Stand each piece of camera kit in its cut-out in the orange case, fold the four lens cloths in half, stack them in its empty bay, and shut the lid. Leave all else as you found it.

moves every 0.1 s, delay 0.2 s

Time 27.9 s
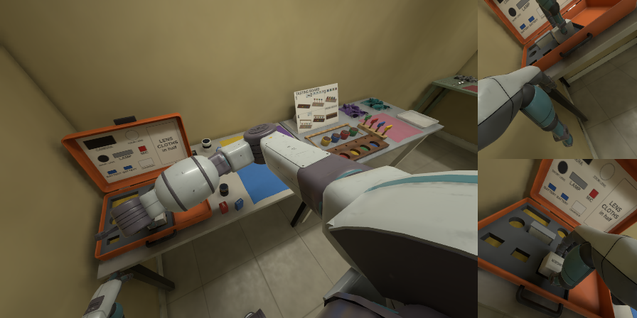C545 R411659323500600500458500591041t521527653i530588655m506589654e521587357 L406678260500600500543500410119t521514652i530370654m506370654e464646136 E468545

hold
R500502499
R500504499
R500505499
R500505499
R500505499
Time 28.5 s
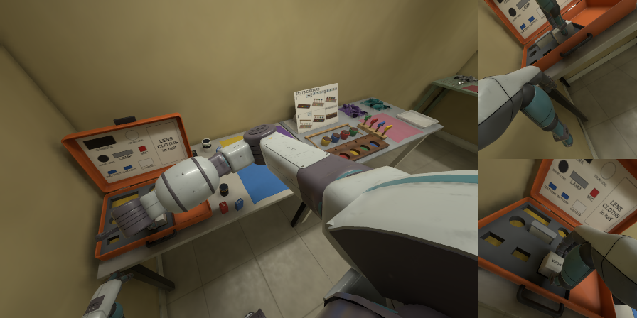C545 R411660323500600500458500591041t521527653i530588655m506589654e521587357 L406678260500600500543500410119t521514652i530370654m506370654e464646136 E468545

R500506500
R500505500
R500506500
R500505500
R500505500
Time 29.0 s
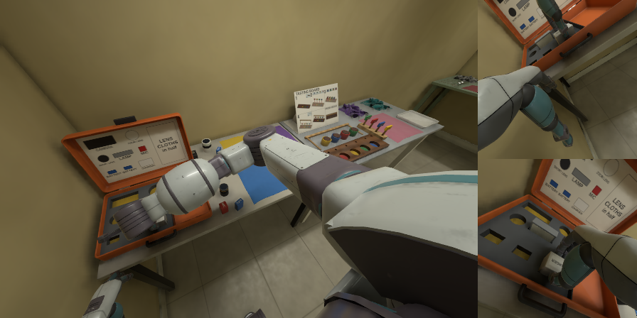C545 R411663323500600500458500591041t521527653i530588655m506589654e521589356 L406678260500600500543500410119t521514652i530370654m506370654e464646136 E468545

R500505500
R500505500
R500503500
hold
hold
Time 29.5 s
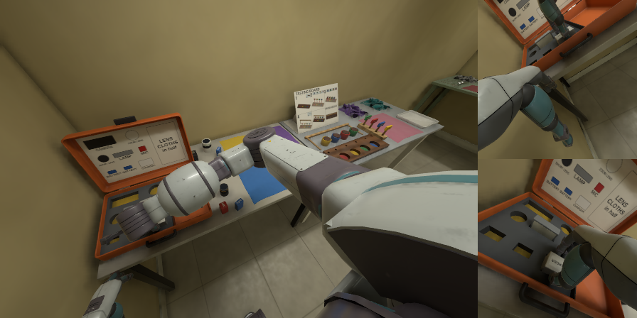C545 R411666323500600500458500591041t521527653i530588655m506589654e521590356 L406678260500600500543500410119t521514652i530370654m506370654e463646136 E468545

R500500500
hold
hold
hold
R500500500
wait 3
Rt501511498i500493499m500496499
Rt500503500i500498500m500499500
Rt500499500i500501500m500501500
hold
Rt500499500i500501500m500501500
Ri500501500m500501500
Rt500497500i500504500m500504500
Rt500496500m500504500
hold
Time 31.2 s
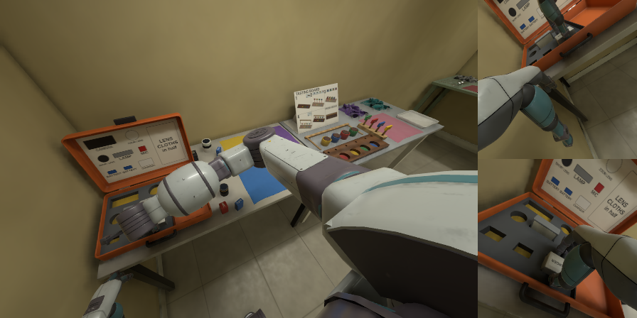C545 R411666323500600500458500591046t521524653i530591655m506592655e521590356 L406678260500600500543500410119t521514652i530370654m506370654e463646136 E468545

Rt500498500m500501500
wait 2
R500492500
R500483501
R501471501
R505465501
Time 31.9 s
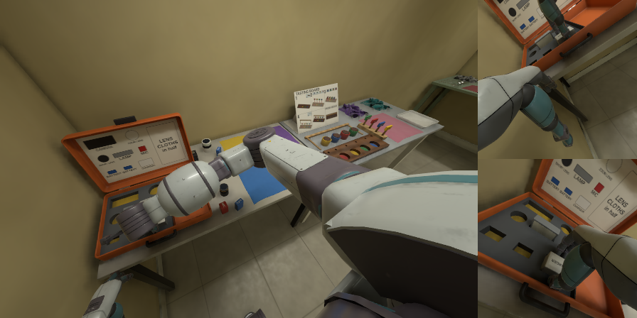C545 R411664323500600500458500591052t521521653i530594655m506595655e521588356 L406678260500600500543500410119t521514652i530370654m506370654e464646136 E468545

R518463504
R532469509
R545483512499499500500
R550493514
R553499515500499499500
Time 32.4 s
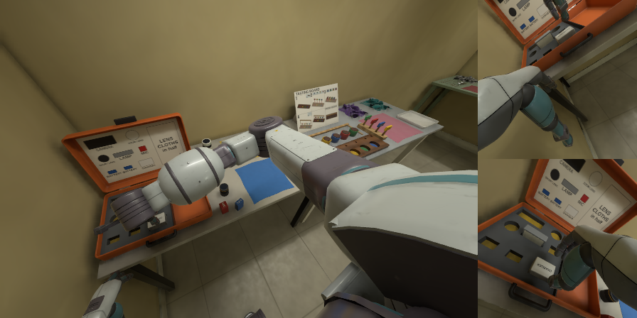C545 R420648326500600501458499591052t521521653i530594655m506595655e532579362 L406678260500600500543500410119t521514652i530370654m506370654e464646136 E468545

R552500515500499499500
R551500514500498499500
R552501514
R552500514500499500500
R552501514499499500500
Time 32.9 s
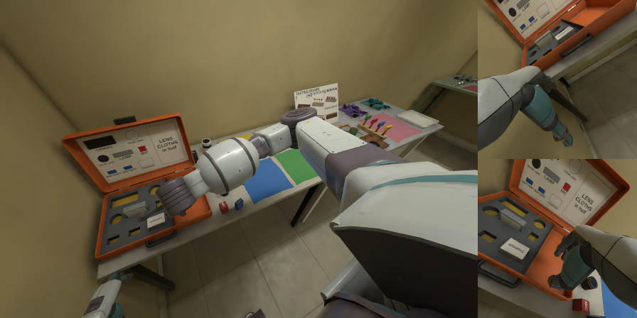C545 R446647333500600500456500590052t521521653i530594655m506595655e561574365 L406678260500600500543500410119t521514652i530370654m506370654e464645136 E468545

R552503514499498500500
R550507513
R543512510500499499500
R534515507
R524515505500499500500
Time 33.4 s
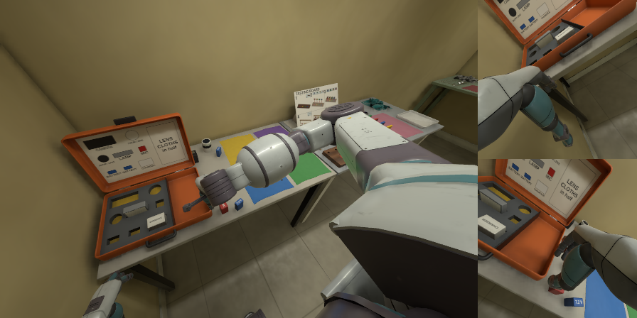C545 R472649340500600500454500589052t521521653i530594655m506595655e591569359 L406678260500600500543500410119t521514652i530370654m506370654e463646136 E468545

R516512504
R508507502
hold
hold
hold
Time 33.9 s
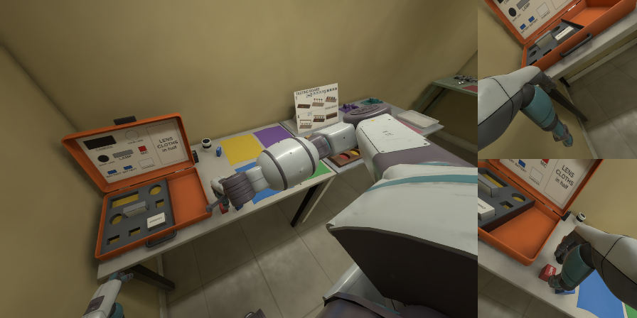C545 R481654342500600500453500588052t521521653i530594655m506595655e600569356 L406678260500600500543500410119t521514652i530370654m506370654e463646136 E468545

hold
hold
Re496493504
Re493487507
Re491483508
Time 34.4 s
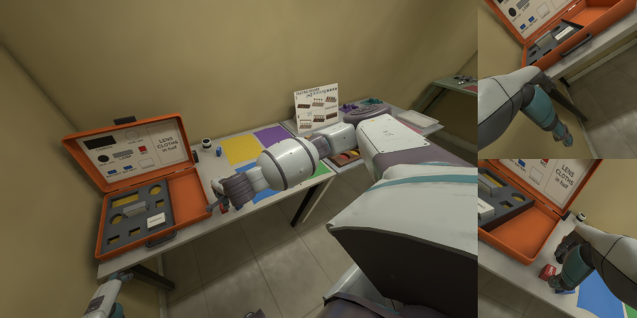C545 R481654342500600500453500588052t521521653i530594655m506595655e599568356 L406678260500600500543500410119t521514652i530370654m506370654e463646136 E468545

Re490483508
Re490482508
Re489483507
R500500500e489481507
Re487481507
